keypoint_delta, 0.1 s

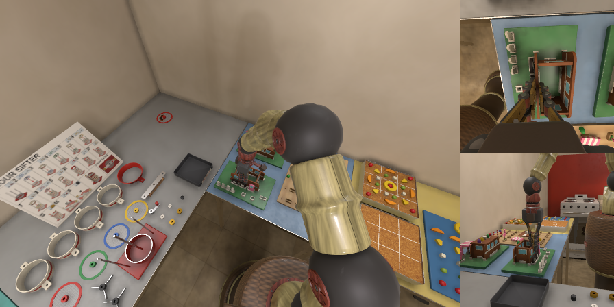R 73 852 460, 0 100 0, 45 0 89, 6. Base. Camera 935, 0 81 59, 100 0 0

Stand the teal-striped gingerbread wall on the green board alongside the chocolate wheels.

R500502500496499490505499508 B500500500
